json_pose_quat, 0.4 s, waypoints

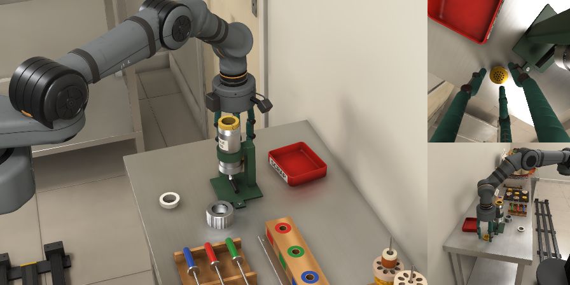R 621 244 22, 0 0 -100, -20 -98 0, 62. Camera 230 -1125 1031, 20 80 -57, 96 -27 -5
{"arm": {"position": [0.621, 0.244, 0.022], "rotation": [0.002, 0.995, -0.101, 0.000], "gripper": 0.062}}

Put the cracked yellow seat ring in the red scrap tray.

{"arm": {"position": [0.621, 0.244, 0.072], "rotation": [0.002, 0.994, -0.107, 0.001]}}
